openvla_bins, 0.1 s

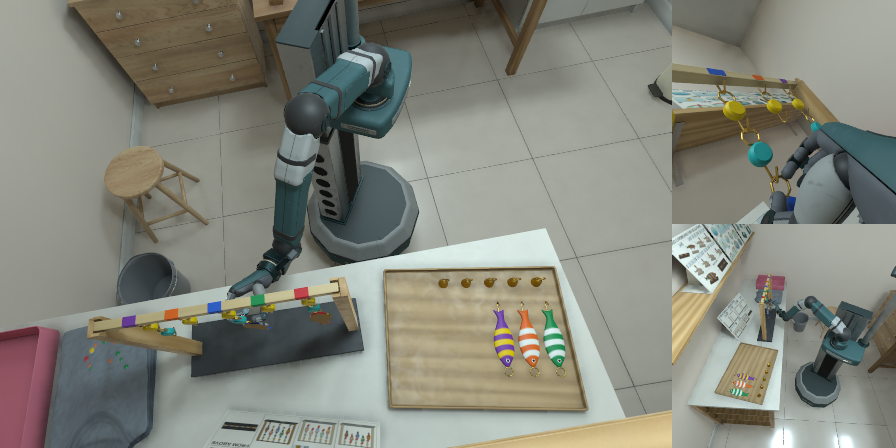R -205 229 850, 14 87 -48, -94 -4 -33, 9, tips 17 28 106, 18 62 108, 6 44 68. Base. Camera 1908, -10 -40 -91

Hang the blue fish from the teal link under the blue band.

128 128 128 128 128 128 24 128 127 129 128 129 128 128 128 128 128 128 128
